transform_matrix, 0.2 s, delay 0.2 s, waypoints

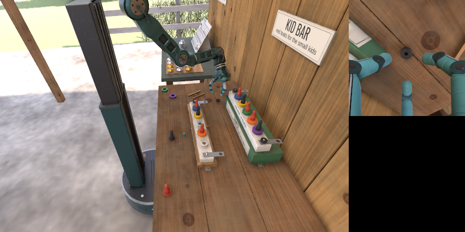R 534 96 83, -1 0 -100, -24 97 0, 58, tips 0 -37 152, 32 19 153, -32 19 153. Base. Camera 155 -908 747, 5 77 -64, 99 -11 -5
matrix: -0.971 -0.240 -0.009 0.534 -0.240 0.971 -0.004 0.096 0.010 -0.002 -1.000 0.083; gripper: 0.058; thumb: 0.000 -0.037 0.152; index: 0.032 0.019 0.153; middle: -0.032 0.019 0.153
base: 0.000 0.000 0.000

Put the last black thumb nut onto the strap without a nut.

matrix: -0.971 -0.239 -0.004 0.536 -0.239 0.971 -0.002 0.095 0.004 -0.001 -1.000 0.057; thumb: 0.000 -0.038 0.153; middle: -0.032 0.018 0.152
base: 0.000 0.000 -0.001
